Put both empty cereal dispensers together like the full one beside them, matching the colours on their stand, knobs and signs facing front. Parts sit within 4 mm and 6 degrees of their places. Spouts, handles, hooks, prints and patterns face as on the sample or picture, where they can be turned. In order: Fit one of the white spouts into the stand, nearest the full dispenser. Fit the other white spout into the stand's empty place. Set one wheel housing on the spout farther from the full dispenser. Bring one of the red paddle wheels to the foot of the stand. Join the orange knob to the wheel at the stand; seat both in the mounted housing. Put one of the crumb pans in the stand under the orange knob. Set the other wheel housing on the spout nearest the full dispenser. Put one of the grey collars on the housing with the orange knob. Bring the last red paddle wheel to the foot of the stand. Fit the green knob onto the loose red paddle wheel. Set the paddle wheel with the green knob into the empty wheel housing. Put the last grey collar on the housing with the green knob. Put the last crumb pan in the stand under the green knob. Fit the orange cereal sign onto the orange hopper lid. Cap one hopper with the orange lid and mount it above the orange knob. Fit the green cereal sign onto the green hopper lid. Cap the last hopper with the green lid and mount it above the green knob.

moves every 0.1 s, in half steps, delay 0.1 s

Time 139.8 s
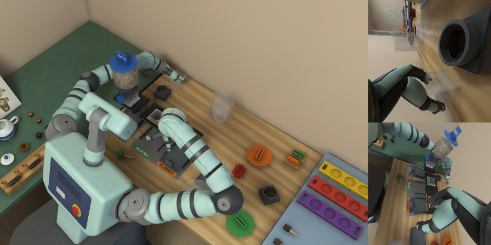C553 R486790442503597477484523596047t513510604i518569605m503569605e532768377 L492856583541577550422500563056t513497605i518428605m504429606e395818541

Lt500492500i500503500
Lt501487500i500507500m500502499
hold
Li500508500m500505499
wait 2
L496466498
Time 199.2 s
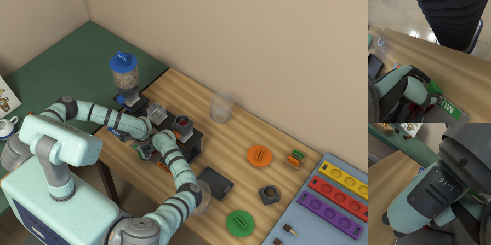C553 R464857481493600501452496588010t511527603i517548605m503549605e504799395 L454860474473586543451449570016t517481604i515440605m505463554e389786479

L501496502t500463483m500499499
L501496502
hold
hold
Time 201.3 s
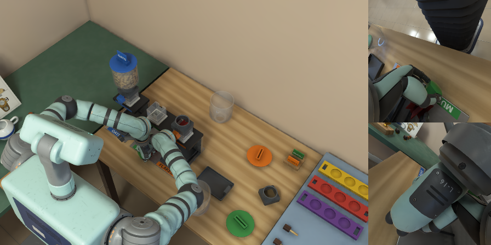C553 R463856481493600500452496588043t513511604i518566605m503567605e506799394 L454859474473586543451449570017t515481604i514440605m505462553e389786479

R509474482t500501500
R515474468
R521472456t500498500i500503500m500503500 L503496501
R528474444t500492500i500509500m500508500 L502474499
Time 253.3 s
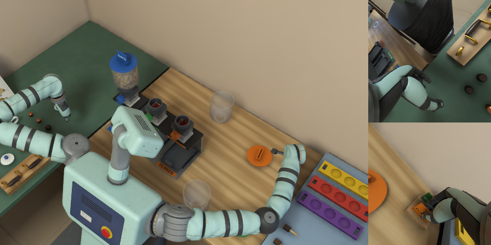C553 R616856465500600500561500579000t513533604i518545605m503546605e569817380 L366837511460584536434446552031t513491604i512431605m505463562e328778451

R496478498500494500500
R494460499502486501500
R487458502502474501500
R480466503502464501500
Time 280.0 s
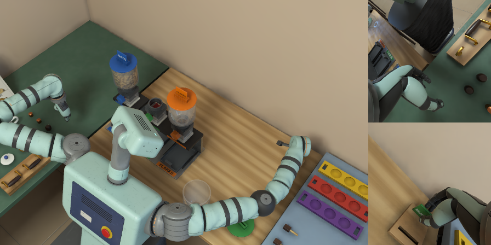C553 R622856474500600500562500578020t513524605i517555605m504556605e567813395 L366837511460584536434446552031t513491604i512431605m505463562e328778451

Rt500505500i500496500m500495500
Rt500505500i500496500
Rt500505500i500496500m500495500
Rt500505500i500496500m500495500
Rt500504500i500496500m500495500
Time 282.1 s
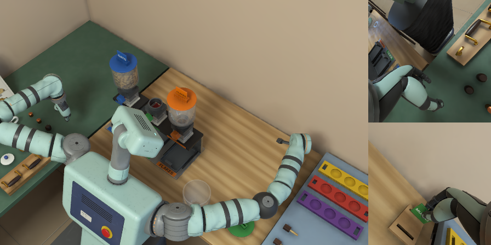C553 R619846470501600500563500578000t513533605i518546606m503546605e569807385 L366837511460584536434446552031t513491604i512431605m505463562e328778451

R457458440
R462472445
R468484455
R480492473
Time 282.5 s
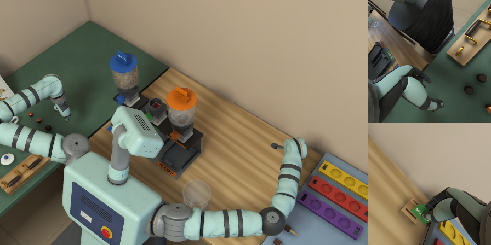C553 R610839457501600500563500578000t513533605i518546606m503546605e570801369 L366837511460584536434446552031t513491604i512431605m505463562e329778451

hold
R499498497
hold
hold
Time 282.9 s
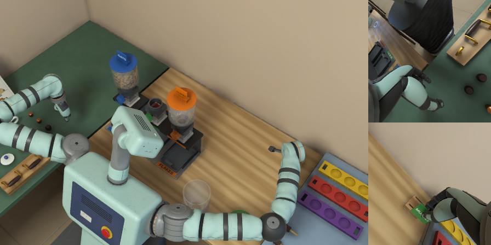C553 R609839456500600500562500578000t513533605i518546606m503546605e569800368 L366837511460584536434446552031t513491604i512431605m505463562e329778451

hold
hold
R499498497
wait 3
R499490497t501508497i499495498 L499494497e503486504
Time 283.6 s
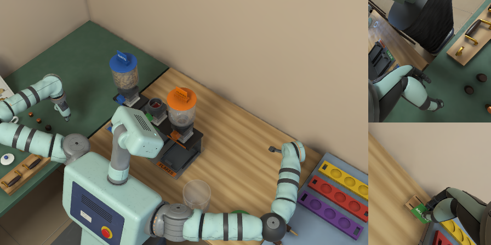C553 R609839456500600500563500578000t513533605i518546606m503546605e569800368 L366837511460584536434446552031t513491604i512431605m505463562e329778451

R497478496e498492504 L497484496503500499500e506458501
R497464496501500498500e495482504 L497470496e508434502
R497454496e492474507 L497458496e507422508
R497448496e491470509 L497450496e506422510
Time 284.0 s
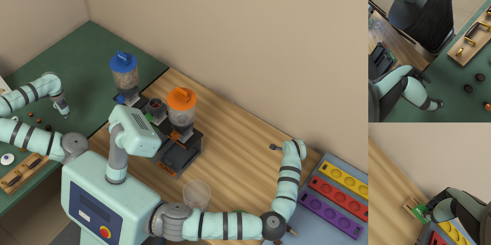C553 R609830455501600500563499578000t513533605i517546605m503546605e568796368 L366829510460584537434445551031t513491604i512431605m505463562e330765450

R498446499e490466510 L499450497e501430510
R498456499501500498500e490468510 L498456499501500498500e498440512
R498458499e488466510 L500458500e497442514
R498458499e487464511 L499458497e497444514
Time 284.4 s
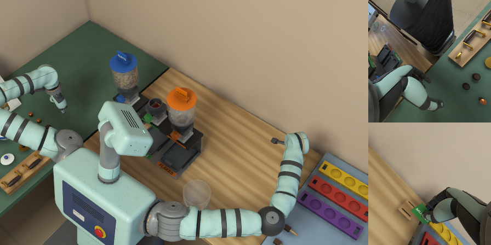C553 R609819455501600501562499578000t513533605i517546605m503546605e566787369 L366819510461584538434446551031t513491604i512431605m505463562e330751451

R498460499e487466511 L499458497e497448514
R498458499e487466511 L500458500e497452514
R499460497e487466511 L498458499e497454514
R499458497e486464513 L498456499e496454512
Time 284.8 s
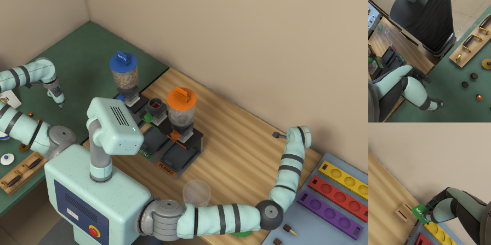C553 R609812455501600500562499578000t513533605i517546605m503546605e563779370 L366811510460584538434446551031t513491604i512431605m505463562e329739452

R498458499500500500500e485464515 L501458498e497456514
R500460500e485464515 L501460498500500500500e497456514
R500460500e485464515 L498458499e498456512
R498462499e486466515 L498458499e498458512
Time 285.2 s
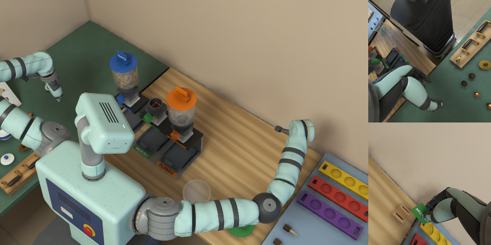C553 R609803456501600500562499578000t513533605i517546605m503546605e560770373 L366802510460584537434446552031t513491604i512431605m505463562e328729454

R498464499499500502500e485468517 L500462500499500502500e500458513
R500472500e484472519 L500470500e501464516
R500484500e486484515 L500480500e500472513
R501494498e492498512 Le503484508
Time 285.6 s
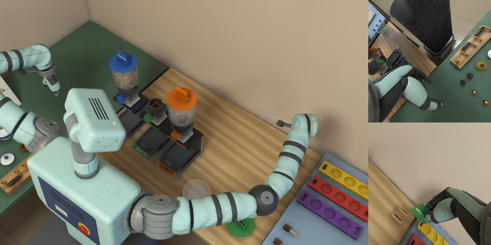C553 R609797456500600500562500578000t513533605i517546605m503546605e557764375 L366796511460584537434445552031t513491604i512431605m505463562e328720457

R499500497
hold
hold
hold
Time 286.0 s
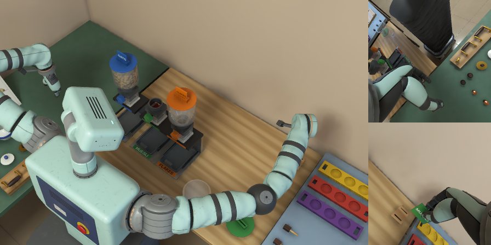C553 R609798456500600500562500578000t513533605i517546605m503546605e557765375 L366796511460584537434445552031t513491604i512431605m505463562e328720457

R484502474500494500500
R470514449500484500500 L499496497
R460522433500470500500
R452528426500458500500
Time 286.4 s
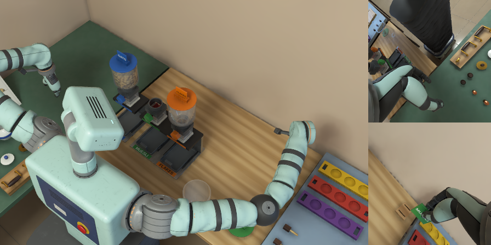C553 R604802447501600500552500585000t513533605i517546605m503546605e558768362 L366796511460584537434445552031t513491604i512431605m505463562e328720457

R451530428502450501500
R452532435502444501500
R452530444502444501500
R453528451501444503500
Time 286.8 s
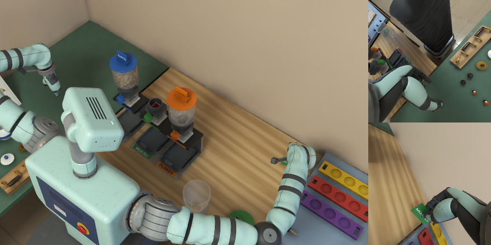C553 R593809433501600501515499599000t513533605i517546605m503546605e556771345 L366796511460584537434445552031t513491604i512431605m505463562e328720457

R457528456499444502500
R458528458500444500500
R459526461501442503500
R460526464501442503500
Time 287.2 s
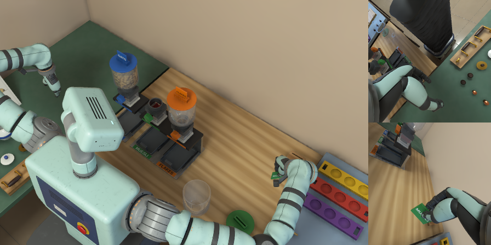C553 R584816424500600502472499596000t513533605i517546605m503546605e555775340 L366796511460584537434445552031t513491604i512431605m505463562e328720457

R460526468501444503500
R460524468499444502500
R461524471500444500500
R462524474502444501500
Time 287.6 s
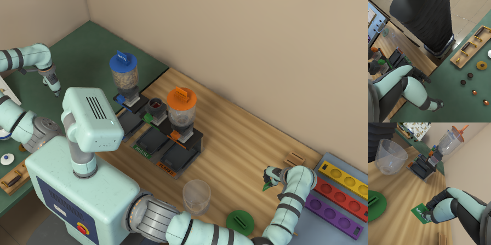C553 R576823417499600502435498576000t513533605i517546605m503546605e554779340 L366796511460584537434445552031t513491604i512431605m505463562e328720457

R464524475501442503500
R465524476499444502500
R465524476499444502500
R466524478499444502500
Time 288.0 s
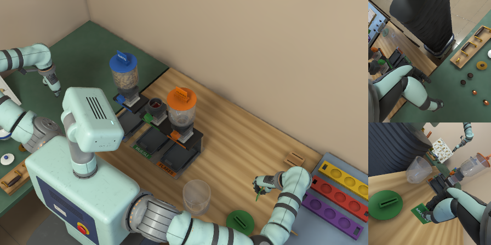C553 R568829412497600502409497541000t513533605i517546605m503546605e553782344 L366796511460584537434445552031t513491604i512431605m505463562e328720457

R468522479499446502500
R469522477500446500500
R469524477500444500500t500507498i500495498
R473524477499444502500
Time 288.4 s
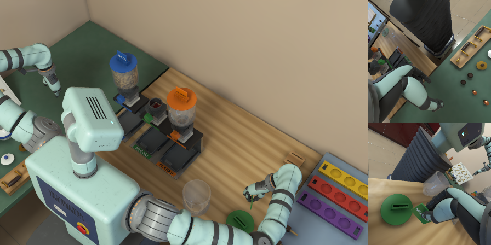C553 R561835407496600500400496499000t513533605i517546605m503546605e553784347 L366796511460584537434445552031t513491604i512431605m505463562e328720457

R476526477499446502500
R476526477499446502500
R479524476500446500500
R483524476498448499500e503496511
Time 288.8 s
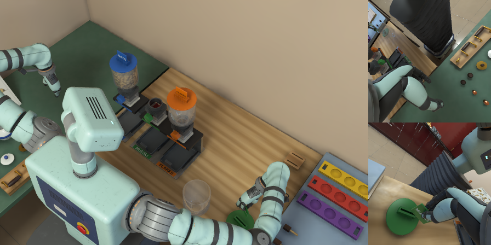C553 R556841402496600498410495458000t513533605i517546605m503546605e553786350 L366796511460584537434445552031t513491604i512431605m505463562e328720457

R488522476497452501500e505488512
R493520478499462502500e503494508
R497522487500478500500
R498524495
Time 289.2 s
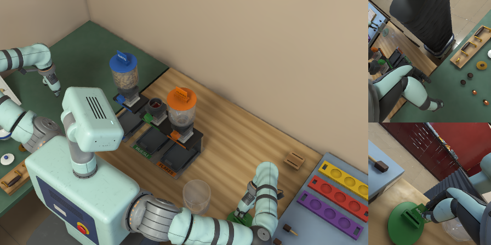C553 R554847398496600496425494434000t513533605i517546605m503546605e553785351 L366796511460584537434445552031t513491604i512431605m505463562e328720457

R499514497
R498502499500500500500
R498498499
hold
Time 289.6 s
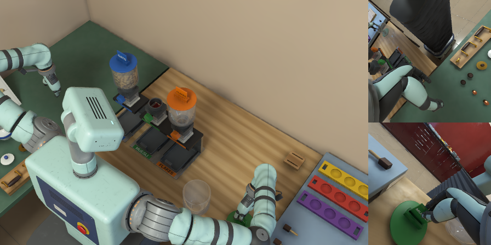C553 R554849398496600496426494433000t513533605i517546605m503546605e553787352 L366796511460584537434445552031t513491604i512431605m505463562e328720457

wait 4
R500498500
hold
hold
hold
R501496498
R501496498500502500500
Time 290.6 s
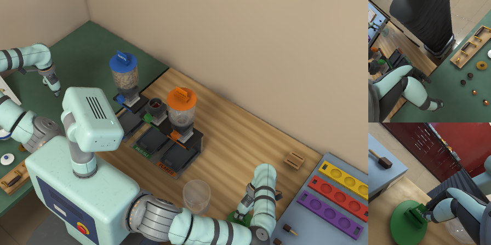C553 R555849398496600496426494433000t513533605i517546605m503546605e553787352 L366796511460584537434445552031t513491604i512431605m505463562e328720457

R501498498
hold
hold
hold
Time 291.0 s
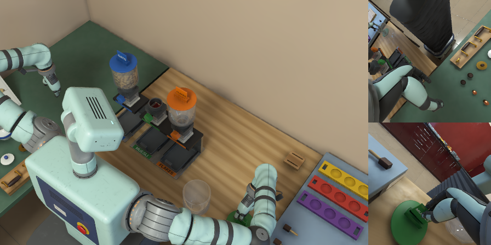C553 R555849398496600496425494434000t513533605i517546605m503546605e553787352 L366796511460584537434445552031t513491604i512431605m505463562e328720457

hold
R499496497504500505500
R500498496508500511500
R504498493512500513500
R505500491514498512500
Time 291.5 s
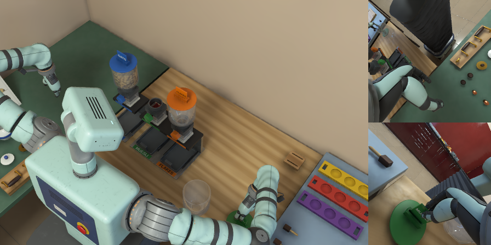C553 R555849398489599501426493434000t513533605i517546605m503546605e552787350 L366796511460584537434445552031t513491604i512431605m505463562e328720457

R503502495510500507500
R499504497503500504500
R499504497498500499500
R501504498494500495500
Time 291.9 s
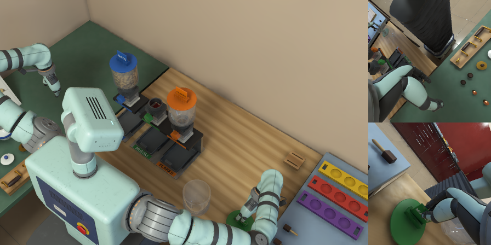C553 R555850397486599505426493433000t513533605i517546605m503546605e552788349 L366796511460584537434445552031t513491604i512431605m505463562e328720457

R496506503488500489500
R492506507483500485500
R493502505489500490500
R497500501497500496500
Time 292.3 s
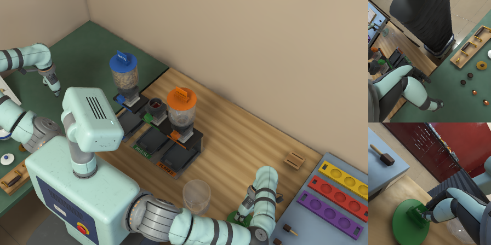C553 R555852398494600495425493434000t513533605i517546605m503546605e552789353 L366796511460584537434445552031t513491604i512431605m505463562e328720457

hold
hold
R499502497t501510497i500495498
R498506499t501509497
R498504499t500503499i500498499m500499499
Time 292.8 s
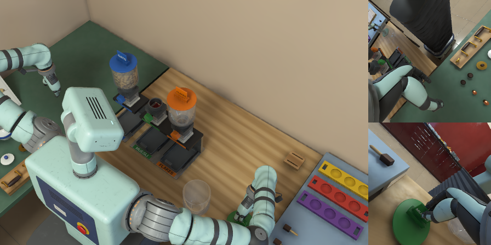C553 R555853398495600495425493434000t513533605i518546605m503546605e551789353 L366796511460584537434445552031t513491604i512431605m505463562e328720457

Rt500499500i500501500m500501500
Rt500498500m500501500
Rt500498500i500502500m500502500
Rt500497500i500502500m500503500
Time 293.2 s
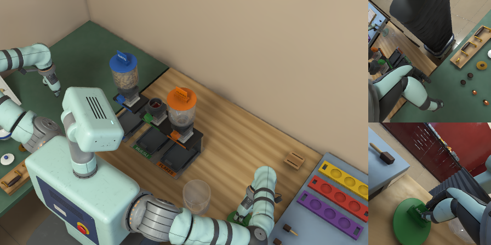C553 R555854398495600495425493434003t513531605i518547605m503547605e551790353 L366796511460584537434445552031t513491604i512431605m505463562e328720457

Rt500494500i500506500m500506500
Rt500490500i500511500m500510500
Rt500487500i500513500m500512500
hold
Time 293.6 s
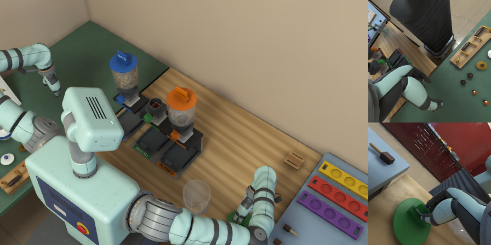C553 R555854398495600495425493434018t513524605i518555605m503555605e551790353 L366796511460584537434445552031t513491604i512431605m505463562e328720457

hold
hold
hold
hold
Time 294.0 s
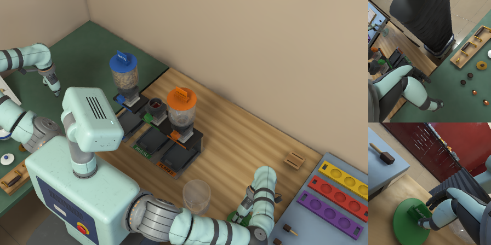C553 R555854398495600495425493434033t513516605i518562605m503562605e551790353 L366796511460584537434445552031t513491604i512431605m505463562e328720457

R499500497
R499514497505504494500
R496528498510508489500
R495530497506506492500
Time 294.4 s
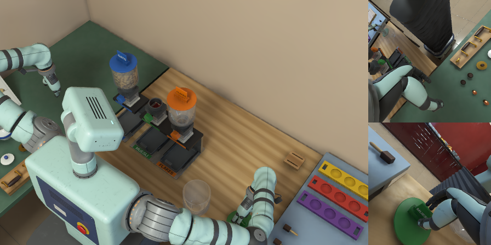C553 R555856398498600498424497435034t512516605i518562605m503562605e550793351 L366796511460584537434445552031t513491604i512431605m505463562e328720457

R496526498
R498514499
hold
hold
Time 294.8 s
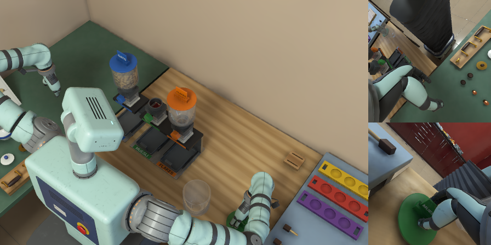C553 R554861398500600499423500437034t513516605i518562605m503562605e548795351 L366796511460584537434445552031t513491604i512431605m505463562e328720457

Rt500505500i500498500m500497500
Rt500507500i500495500m500495500
Rm500495500
Rt500506500i500495500m500495500
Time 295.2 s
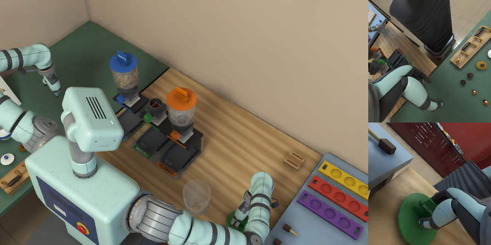C553 R554861398500600500423500437024t513522605i518558605m503558605e548795351 L366796511460584537434445552031t513491604i512431605m505463562e328720457

Rt500505500i500495500m500495500
Rt500506500i500495500m500495500
Rt500506500i500495500m500495500
Rt500501499i500495500m500500499
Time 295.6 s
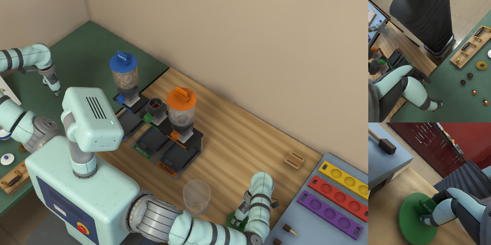C553 R554861398500600500423500437016t513526605i518554605m503554606e548795351 L366796511460584537434445552031t513491604i512431605m505463562e328720457

Rt500506498i500498499m500498499
Rt501513496i500494498m501496498
Rt502519494i500491497m501494498
Ri499490497
